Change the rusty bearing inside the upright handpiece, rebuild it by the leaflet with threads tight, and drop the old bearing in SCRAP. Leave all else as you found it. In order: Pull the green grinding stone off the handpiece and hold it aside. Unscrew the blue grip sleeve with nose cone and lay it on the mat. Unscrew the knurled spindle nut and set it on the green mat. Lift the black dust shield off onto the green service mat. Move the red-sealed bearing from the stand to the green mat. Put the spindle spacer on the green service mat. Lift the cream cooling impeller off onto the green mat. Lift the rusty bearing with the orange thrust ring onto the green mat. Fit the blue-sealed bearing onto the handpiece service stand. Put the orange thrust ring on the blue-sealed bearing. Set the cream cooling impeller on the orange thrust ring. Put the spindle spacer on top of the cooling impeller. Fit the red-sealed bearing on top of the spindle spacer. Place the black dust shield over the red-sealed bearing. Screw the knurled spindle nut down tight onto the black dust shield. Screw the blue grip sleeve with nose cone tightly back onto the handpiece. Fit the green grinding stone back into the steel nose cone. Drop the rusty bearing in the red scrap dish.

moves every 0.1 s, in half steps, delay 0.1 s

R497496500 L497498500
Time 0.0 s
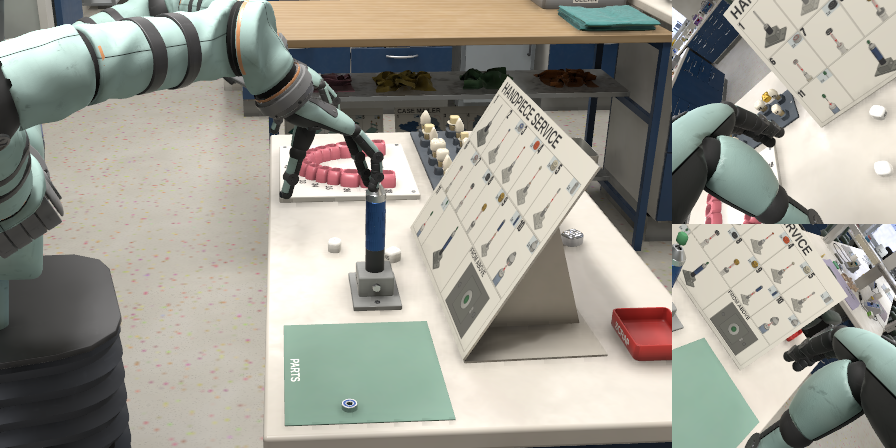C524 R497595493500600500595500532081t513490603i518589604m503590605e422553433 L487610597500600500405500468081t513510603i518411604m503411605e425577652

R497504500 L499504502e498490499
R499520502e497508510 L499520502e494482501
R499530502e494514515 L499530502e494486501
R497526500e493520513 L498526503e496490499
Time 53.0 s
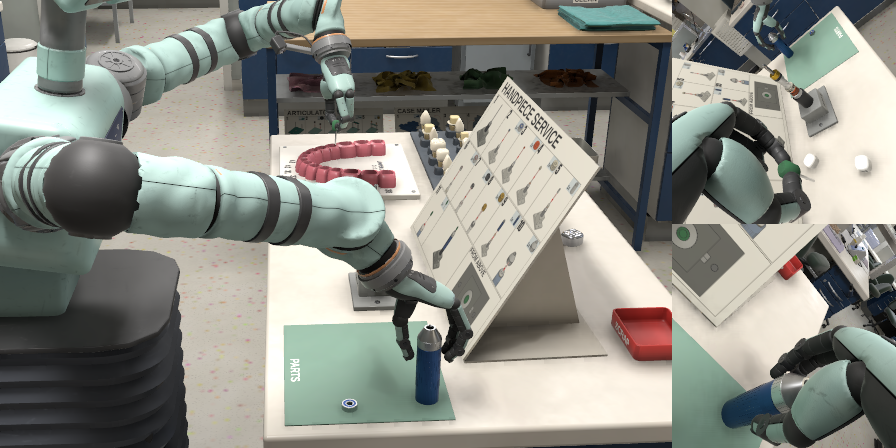C524 R526644484501600497600499506036t512515605i521563605m505564606e444576444 L500615603500600500460500592003t515473590i516452592m505462554e453593683

hold
Ri499501500
Lt501497499
R499496502
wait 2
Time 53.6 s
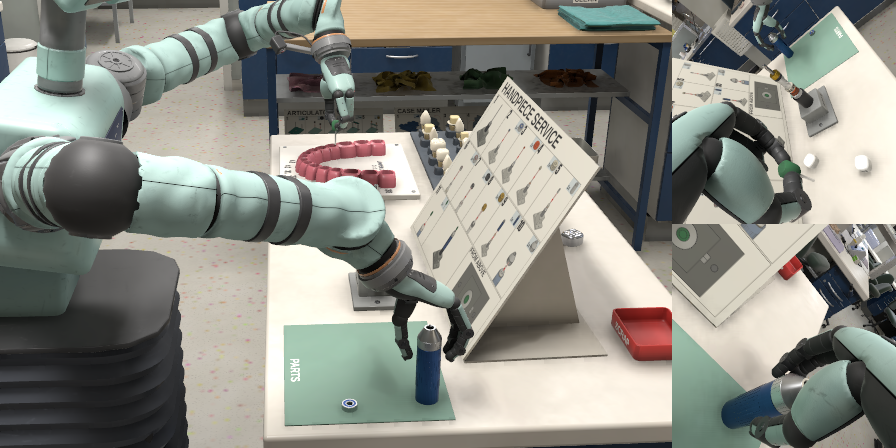C524 R526644484501600497600499506037t512515605i520564605m505565606e444576444 L500615603500600500460500592003t516473590i516452592m505462554e453593683

hold
hold
R499496502
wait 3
R496474502
R496452502
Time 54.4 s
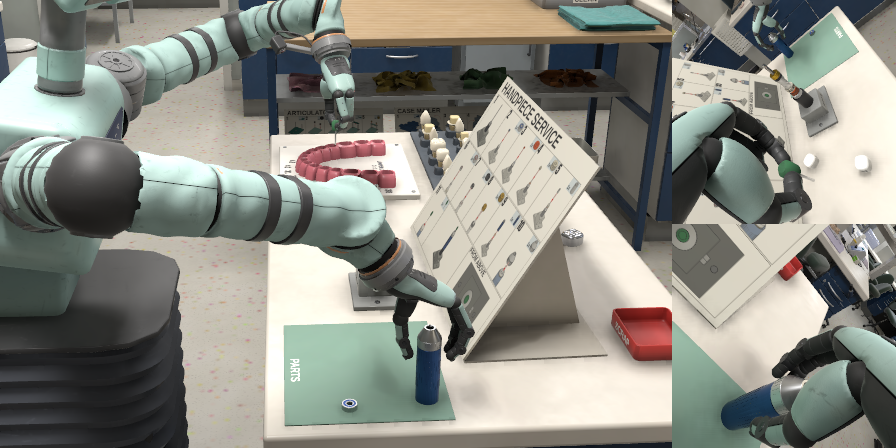C524 R526643484501600497600499506037t512515605i520564605m505565606e443575444 L500615603500600500460500592003t516473590i516452592m505462554e453593683

R496438502
R497430508500504500500
R493436534496526502500
R488448565492552504500t501503500i500498500m500497500e551454549
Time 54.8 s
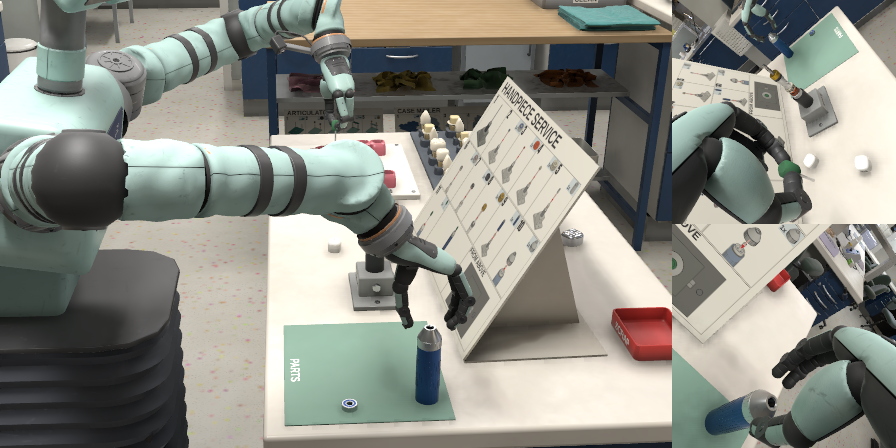C524 R526630485501600497600499502037t512515605i520564605m505565606e443572445 L500615603500600500460500592003t516473590i516452592m505462554e453593683

R484454587491568506500t501505500i500495500m500494500e575438581
R482454598491578506500e582432605
R481454602489580505500t500502500i500499500m500499499e582434630
R479456601488580506500t500506499i500498500m500497499
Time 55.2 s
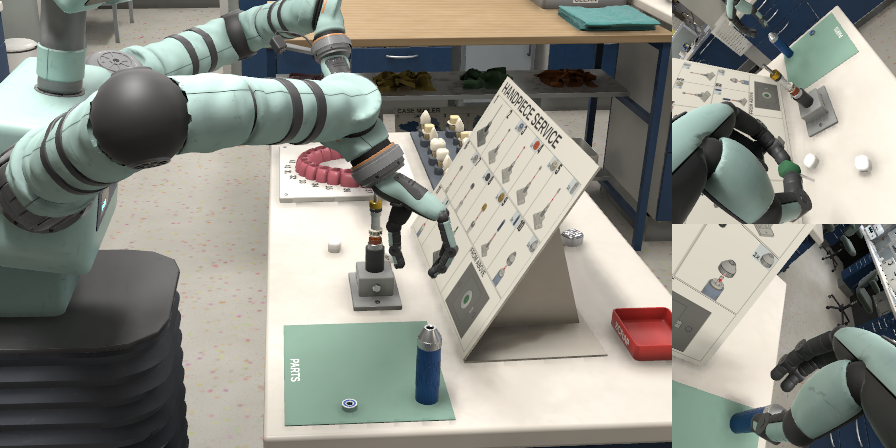C524 R523620504493599492587502451028t513519605i520560605m505559606e459558466 L500615604500600500460500592003t516473590i516452592m505462554e453593683

R479460598490580507500t500501500i500499500m500499500
R479468598491582509500t500506499i500497500m500496500
R479478601495584511500t500498500i500499500m500501500
R479488601497584515500
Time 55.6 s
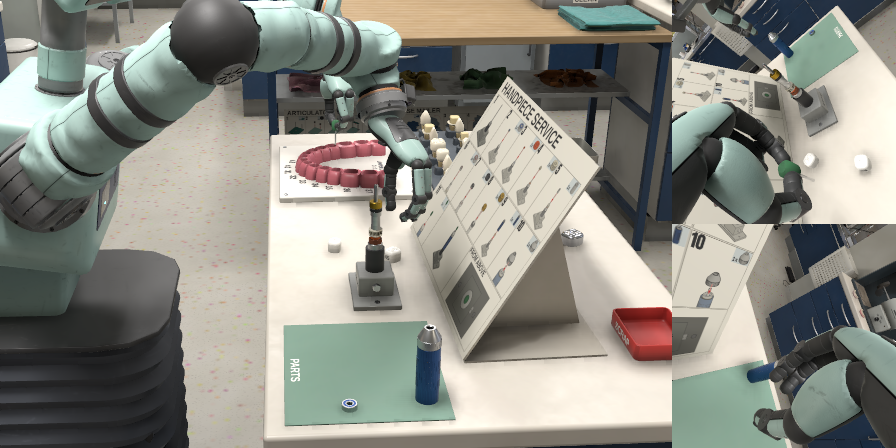C524 R518613526482598492542501409023t513523604i520558605m505557605e470551499 L500615604500600500460500592003t516473590i516452592m505462554e453593683

R479492598497582515500
R479494591498576513500
R483504569501558508500
R489514543502538504500
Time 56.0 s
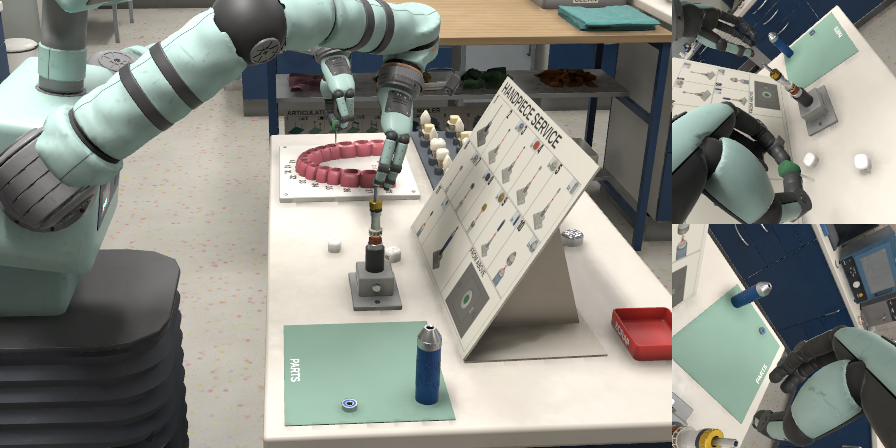C524 R514612548471596505484500401026t513520604i520558605m505559605e473558525 L500615604500600500460500592003t516473590i516452592m505462554e453593683

R493528517500518503500
R496538502
R498542496
R496536495
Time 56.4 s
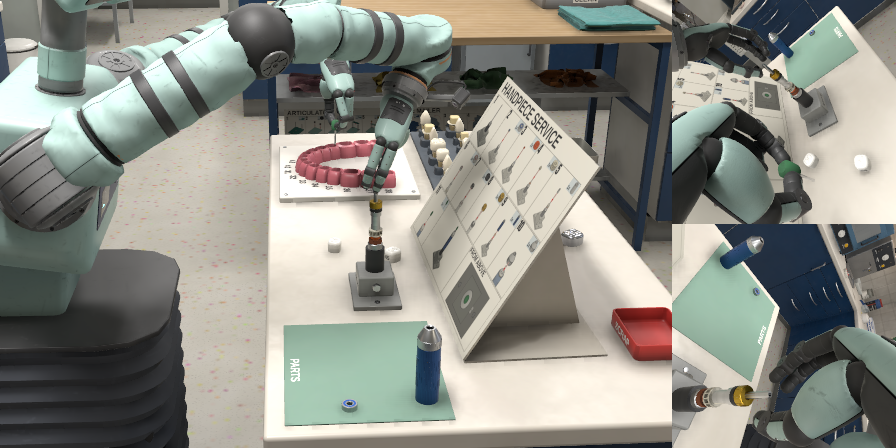C524 R513619552470595509472500404026t513520604i520558605m505559605e476564526 L500615604500600500460500592003t516473590i516452592m505462554e453593683

R495520497
hold
R498498496
hold
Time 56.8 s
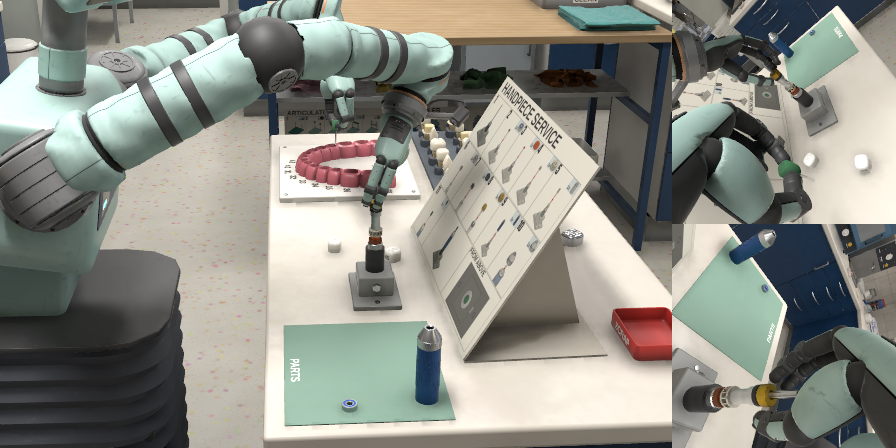C524 R513623552470595509472500404026t513520604i520558605m505559605e477565525 L500615604500600500460500592003t516473590i516452592m505462554e452593683

hold
R496502495500502500500
R496506492t500502500i500498500m500498500
Rt500504500i500496500m500496500
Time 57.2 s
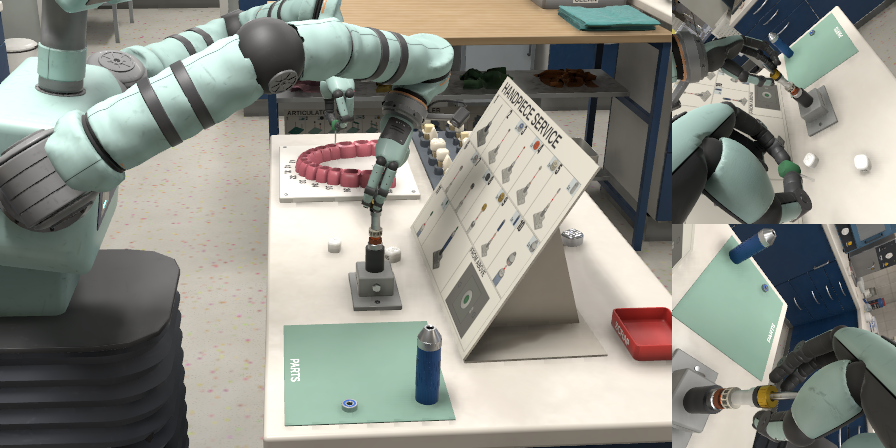C524 R513624552470595509471500404026t513520604i520558605m505559605e477566524 L500615604500600500460500592003t516473590i516452592m505462554e452593683

R495500497501500498500i500496500m500496500
R497498498t500504500i500495500m500496500
Rt500503500i500495500m500496500
Rt500503500i500495500m500496500
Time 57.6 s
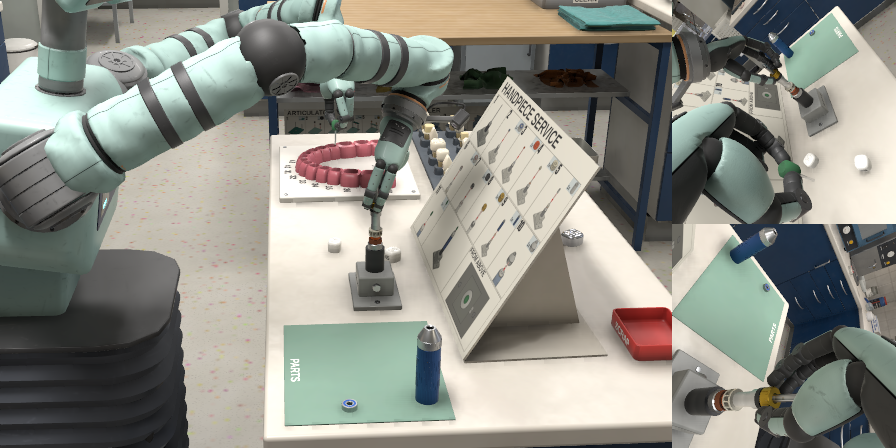C524 R514624552471595509471500404017t513524604i520553605m505554605e478566524 L500615604500600500460500592003t516473590i516452592m505462554e452593683

Rt500503500i500495500m500496500
Rt500498500i501500500m500496500
Rm500495500
Rt500505499i499496499m500499499
Rt501514496i498491497m500495497 Lt499497499
Rt501515496
